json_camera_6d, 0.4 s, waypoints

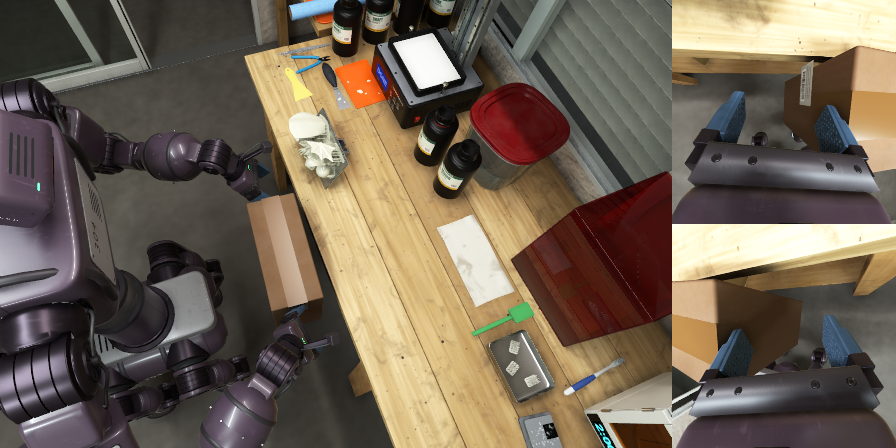R -70 252 1045, 28 -19 94, 46 89 4, 87. L -197 -103 1187, 56 35 75, 18 83 -52, 87. Camera 1898, 5 -41 -91
{"right": {"position": [-0.070, 0.252, 1.045], "rotation": [0.842, -0.422, -0.335, 0.461, 0.886, 0.043], "gripper": 0.087}, "left": {"position": [-0.197, -0.103, 1.187], "rotation": [0.809, -0.427, -0.405, 0.178, 0.833, -0.523], "gripper": 0.087}}

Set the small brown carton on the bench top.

{"right": {"position": [-0.061, 0.235, 0.949], "rotation": [0.837, -0.426, -0.345, 0.474, 0.878, 0.065], "gripper": 0.094}, "left": {"position": [-0.173, -0.092, 1.077], "rotation": [0.802, -0.427, -0.419, 0.142, 0.816, -0.560], "gripper": 0.094}}
